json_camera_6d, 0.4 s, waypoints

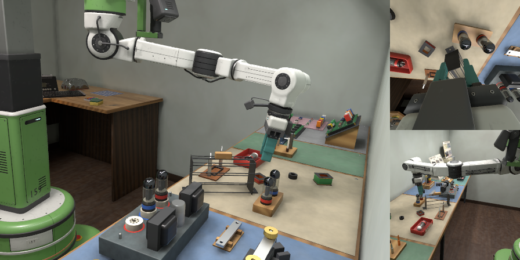R 214 73 953, -22 93 29, -14 27 -95, 41. Base. Camera 452, 7 -96 -27
{"arm": {"position": [0.214, 0.073, 0.953], "rotation": [0.966, 0.247, -0.074, -0.142, 0.267, -0.953], "gripper": 0.041}, "base": [0.000, 0.000, 0.000]}

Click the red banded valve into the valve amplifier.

{"arm": {"position": [0.209, 0.099, 0.862], "rotation": [0.872, 0.197, -0.447, -0.483, 0.210, -0.850], "gripper": 0.041}, "base": [0.000, 0.000, 0.000]}
